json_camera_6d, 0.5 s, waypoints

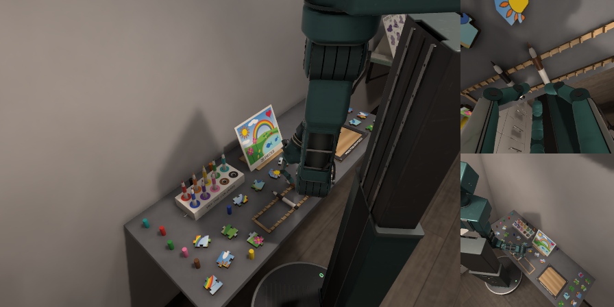R 257 99 1097, 18 86 47, 96 -4 -29, 30, tips 0 -24 153, 20 11 152, -20 12 152. Base. Camera 873, -7 -77 -64
{"arm": {"position": [0.257, 0.099, 1.097], "rotation": [0.226, -0.504, 0.834, 0.957, -0.043, -0.286], "gripper": 0.030, "thumb": [0.000, -0.024, 0.153], "index": [0.020, 0.011, 0.152], "middle": [-0.020, 0.012, 0.152]}, "base": [0.000, 0.000, 0.000]}

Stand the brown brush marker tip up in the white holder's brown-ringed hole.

{"arm": {"position": [0.268, 0.112, 1.115], "rotation": [0.331, -0.449, 0.830, 0.877, -0.178, -0.446], "gripper": 0.031, "thumb": [0.000, -0.024, 0.153], "index": [0.020, 0.011, 0.152], "middle": [-0.021, 0.012, 0.152]}, "base": [0.000, 0.000, 0.000]}
